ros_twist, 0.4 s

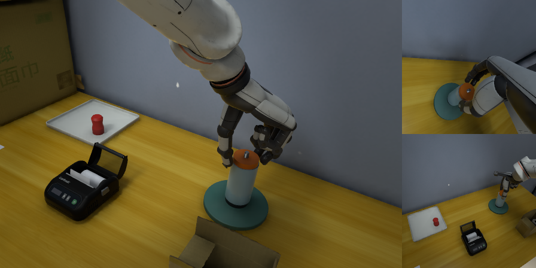R 699 1 894, -1 1 -100, 94 -35 -1, 58, tips 22 28 177, 34 107 178, 9 108 177, -14 59 82, -31 58 74. Camera 260 -281 1262, 61 58 -54, 73 -68 10

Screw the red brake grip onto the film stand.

twist: {linear: {x: 0.000, y: 0.002, z: 0.028}, angular: {x: 0.00, y: 0.00, z: 0.00}}
gripper: {position: 0.062}
thumb: {thumb_x: 0.000, thumb_y: 0.000, thumb_z: 0.000}
index: {index_x: 0.000, index_y: -0.002, index_z: 0.000}
middle: {middle_x: 0.000, middle_y: -0.004, middle_z: 0.003}
ring: {ring_x: 0.000, ring_y: -0.001, ring_z: 0.015}
little: {little_x: 0.000, little_y: 0.000, little_z: 0.009}
